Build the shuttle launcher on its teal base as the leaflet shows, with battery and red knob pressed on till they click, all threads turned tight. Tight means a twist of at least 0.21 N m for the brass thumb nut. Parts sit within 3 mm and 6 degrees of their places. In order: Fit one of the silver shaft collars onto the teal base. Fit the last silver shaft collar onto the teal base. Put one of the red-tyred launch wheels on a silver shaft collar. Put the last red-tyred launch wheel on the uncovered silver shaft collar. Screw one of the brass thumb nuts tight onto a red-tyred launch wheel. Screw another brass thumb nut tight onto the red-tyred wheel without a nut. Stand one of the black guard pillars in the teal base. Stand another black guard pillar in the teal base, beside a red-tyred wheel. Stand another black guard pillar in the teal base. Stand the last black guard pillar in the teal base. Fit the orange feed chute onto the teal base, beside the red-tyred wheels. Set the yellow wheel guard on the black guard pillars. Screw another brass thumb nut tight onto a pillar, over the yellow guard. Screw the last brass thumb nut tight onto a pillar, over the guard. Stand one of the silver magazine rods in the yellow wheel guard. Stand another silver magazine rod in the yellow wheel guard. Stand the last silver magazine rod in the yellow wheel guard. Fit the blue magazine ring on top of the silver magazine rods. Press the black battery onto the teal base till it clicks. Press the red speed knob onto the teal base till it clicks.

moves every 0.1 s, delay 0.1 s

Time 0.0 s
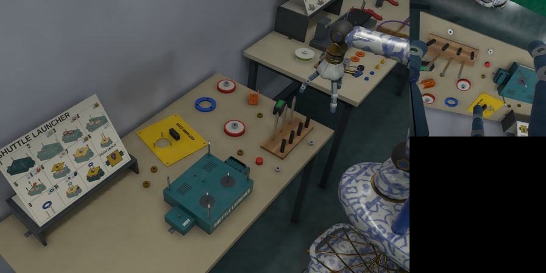C545 R611726532500600501422500438142t500418647i571541647m429541647e677672485

hold
R500498500
R500493500e500493500
R500486500e500485500
R500480500e500480500
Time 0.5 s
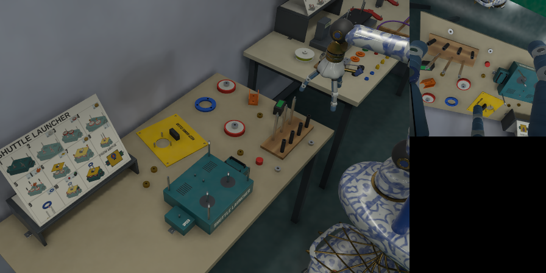C545 R610723532500600501422500438142t500418647i571541647m429541647e677671485

R500476500e500479500
R500475500e500479500
R500476500e500479500
R500479500e500480500
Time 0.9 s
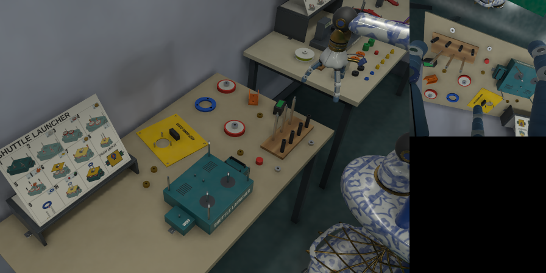C545 R611713532500600501421500438142t500418647i571541647m429541647e677662485

R500480500e500480500
R500480500e500480500
R500481500e500480500
R500481500e500480500
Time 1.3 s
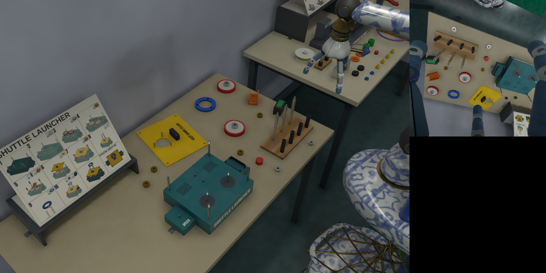C545 R610704532500600501421500438142t500418647i571541647m429541647e677653485

R500480500e500480500
R500480500e500480500
R500480501e500480500
R500484501e500480500
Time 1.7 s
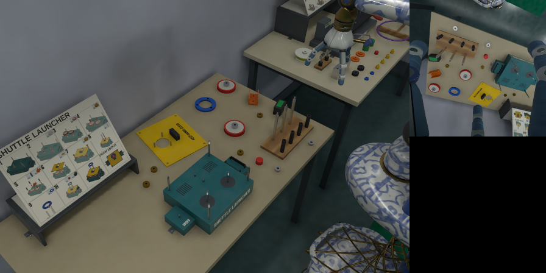C545 R610694532500600501421500438142t500418647i571541647m429541647e677641485

R500490500e501483499
hold
hold
R500499500
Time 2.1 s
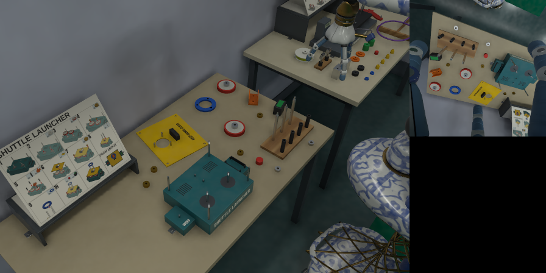C545 R611691532500600501421500438142t500418647i571541647m429541647e677637485

hold
hold
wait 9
R503499509500499500500t500503500i497499500m503499500
R507499519500497500500t500509500i493496500m507496500
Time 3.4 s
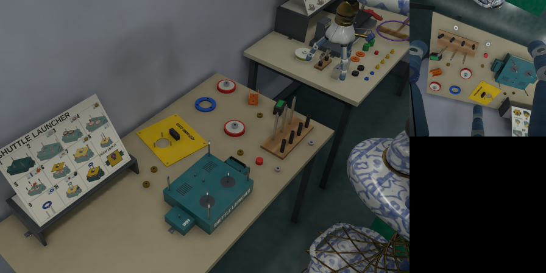C545 R610691532500600501421500438142t500418647i571541647m429541647e677637485

R510500529500496500500t500512500i490494500m510494500
R512500536500495500500t500510500i491494500m509494500
R512500533500496500500t500508500i491495500m509495500
R510501527500496500500t500506500i491495500m509495500
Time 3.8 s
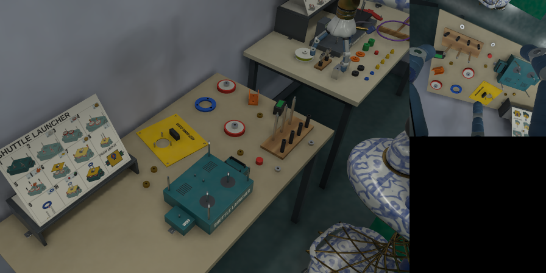C545 R615691544500600500425500433124t500430647i561535647m439535647e674637489

R509506524501496500500t500505500i491495500m509495500
R507514523501495500500t500505500i491495500m509495500
R505529516500494500500t500507500i491495500m509495500
R503544509500494500500t500508500i491494500m509494500
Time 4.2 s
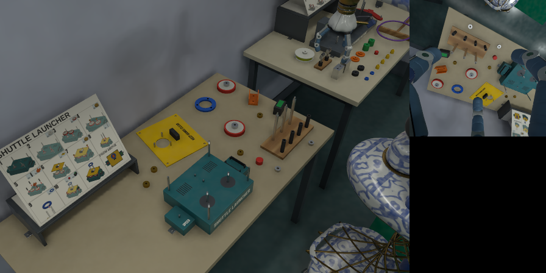C545 R619694555500600500430500428104t500437647i550529647m450529647e672638493

R503553505501493500500t500508500i490494500m510494500
R502558504501492500500t500508500i490494500m510494500
R502560504501492500500t500508500i490494500m510494500
R502559504501493500500t500508500i489494500m511494500
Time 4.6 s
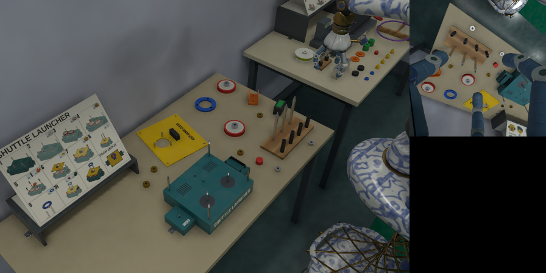C545 R620717558500600500439500421080t500447647i539522647m461522647e669639496

R502559503501492500500t500510500i495497500m505497500
R502560503500492501500t500512500i495497500m505497500
R501560504500492501500t500512500
R502561504501492500500t500508498i488493496m512493496
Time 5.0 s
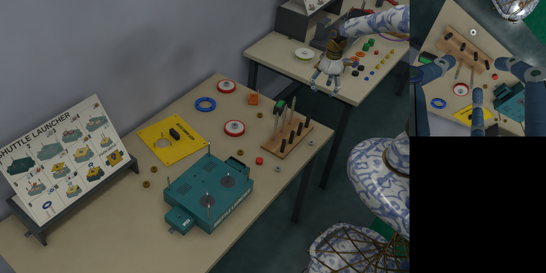C545 R620744560500600499449500414059t500459647i531518647m469518647e663641504

R501560503501492500500t500502499i499500499m501500499
R501559503501492501500t500502500i501501500m499501500
R502560504501492501500
R502560504501492501500e476528532
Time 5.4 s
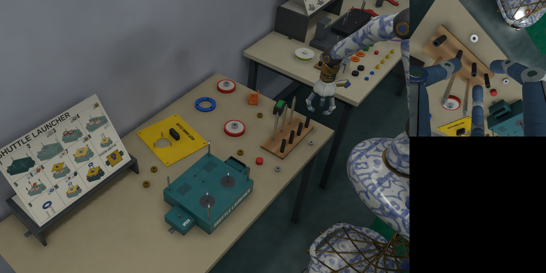C545 R621771562500600499460500408047t500466646i526515646m474515646e654649518

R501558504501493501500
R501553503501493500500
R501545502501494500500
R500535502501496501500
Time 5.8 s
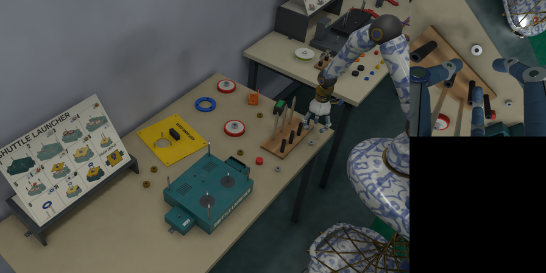C545 R622797564501600499471500404049t500467647i528516646m472516646e644663532

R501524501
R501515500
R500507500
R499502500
